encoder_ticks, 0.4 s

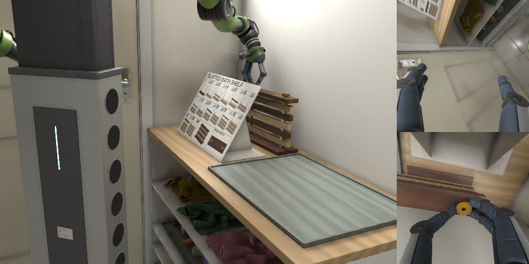R joints 7 42 42 -36 -101 -66, 656 -358 235, 0 0 -100, 54 84 0, 20, tips 0 -19 145, 12 19 146, -12 17 146. L joints -9 -48 111 0 -53 -1, 238 193 118, 75 -13 -64, -63 11 -77, 126, tips 0 75 145, 12 -74 147, -12 -74 147. Torso joints 843. Base. Camera -929 -583 475, 92 27 -28, 29 -96 2
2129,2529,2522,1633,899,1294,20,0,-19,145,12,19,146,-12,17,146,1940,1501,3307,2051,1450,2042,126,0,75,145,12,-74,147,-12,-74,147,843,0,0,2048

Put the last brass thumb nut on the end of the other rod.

2131,2537,2507,1643,885,1324,26,0,-22,145,12,22,146,-12,21,146,1940,1501,3308,2051,1450,2042,126,0,75,145,12,-74,147,-12,-74,147,843,0,0,2048
